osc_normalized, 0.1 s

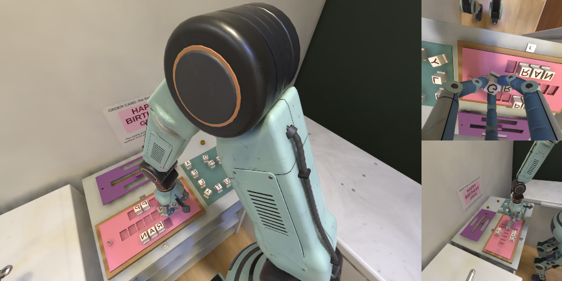R 333 123 919, 1 -1 -100, 35 94 -1, 23, tips 0 -18 146, 19 10 146, -17 10 146. Base. Camera 37 165 1544, 56 -39 -73, -57 -82 0

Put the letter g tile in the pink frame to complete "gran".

[-0.034, 0.066, -0.057, -0.002, -0.001, 0.147, 0.89, 0.000, 0.000, 0.000, 0.000, 0.000, 0.000, 0.000, 0.000, 0.000, 0.000, 0.000, 0.000]
